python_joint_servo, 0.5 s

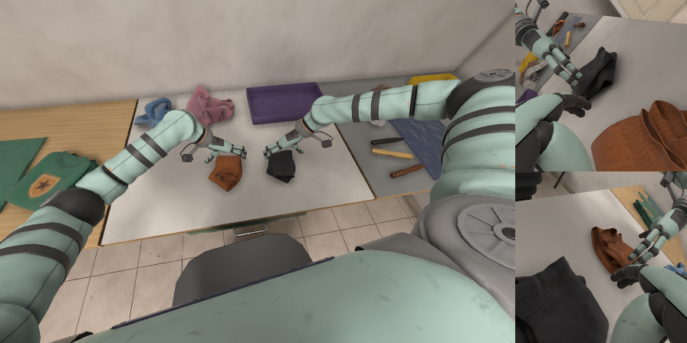R joints 74 71 -95 100 138 -41 -58, 436 -221 881, -1 0 -100, 9 100 0, 81, tips 13 -28 93, 17 106 94, 3 107 94. L joints 56 26 -51 82 102 -80 -21, 466 -13 882, 0 0 -100, 8 100 0, 81, tips 13 28 93, 17 -106 93, 3 -107 94. Torso joints 285. Base. Head -15 55. Camera 105 -21 1397, 48 -15 -86, -26 -97 2
right.servo_j([1.297, 1.242, -1.666, 1.751, 2.410, -0.717, -1.012])
right.gripper.move(0.081)
right.move_thumb(0.013, -0.028, 0.093)
right.move_index(0.017, 0.106, 0.094)
right.move_middle(0.003, 0.107, 0.094)
left.servo_j([0.980, 0.447, -0.884, 1.424, 1.788, -1.396, -0.366])
left.gripper.move(0.081)
left.move_thumb(0.013, 0.028, 0.093)
left.move_index(0.017, -0.106, 0.093)
left.move_middle(0.003, -0.107, 0.094)
torso.move(0.285)
base.move(0.000, 0.000, 0.000)
head.move(-0.263, 0.959)

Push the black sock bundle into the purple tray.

right.servo_j([1.242, 1.192, -1.672, 1.693, 2.407, -0.677, -1.078])
right.move_index(0.017, 0.106, 0.093)
left.servo_j([0.936, 0.413, -0.891, 1.369, 1.738, -1.350, -0.437])
left.move_thumb(0.013, 0.027, 0.093)
